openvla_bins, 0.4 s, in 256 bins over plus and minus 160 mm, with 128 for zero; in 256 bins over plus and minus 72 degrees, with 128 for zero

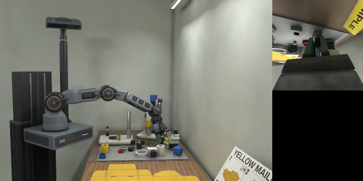R 159 319 1578, 19 96 -20, 83 -4 56, 19. Base. Camera 1306, 1 -100 -9

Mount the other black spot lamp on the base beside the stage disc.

110 105 128 128 148 130 0 128 128 128
